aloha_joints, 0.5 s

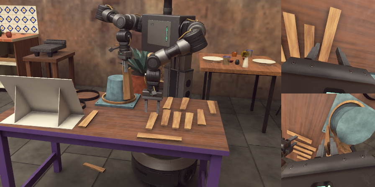R joints 105 -2 -103 97 -70 10 25, 468 40 981, 3 9 -100, -27 -96 -10, 13. L joints 90 40 -118 95 -61 -2 0, 511 327 809, 0 -1 -100, 58 -81 1, 54. Torso joints 740. Base. Camera 1495 1272 1380, -65 -69 -33, -73 68 2
[1.562, 0.702, -2.068, 1.665, -1.062, -0.041, 0.001, 0.49, 1.828, -0.030, -1.791, 1.693, -1.222, 0.183, 0.445, 0.12, 0.740, 0.000, 0.000, 0.000]

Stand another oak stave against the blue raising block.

[1.551, 0.698, -2.073, 1.662, -1.057, -0.063, 0.004, 0.49, 1.825, -0.021, -1.792, 1.705, -1.221, 0.176, 0.447, 0.00, 0.740, 0.000, 0.000, 0.000]
